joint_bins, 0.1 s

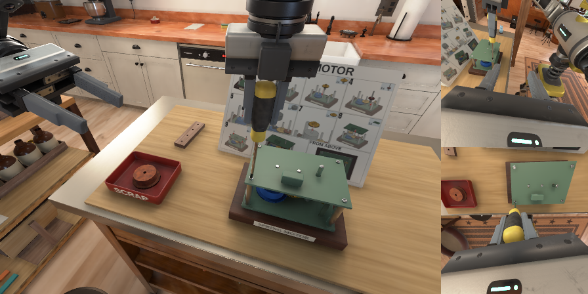R joints 112 5 -86 82 -71 97 -113, 403 53 288, 4 1 -100, 22 -98 0, 29. L joints 105 98 -92 114 159 -80 107, 302 266 314, -1 -94 -35, -100 1 0, 59. Torso joints 490. Base. Head 18 41. Camera 120 26 461, 72 24 -66, 31 -95 0

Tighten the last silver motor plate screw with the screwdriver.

131 127 124 127 131 127 167 44 128 128 128 128 128 128 128 136 128 128 128 128 128 128
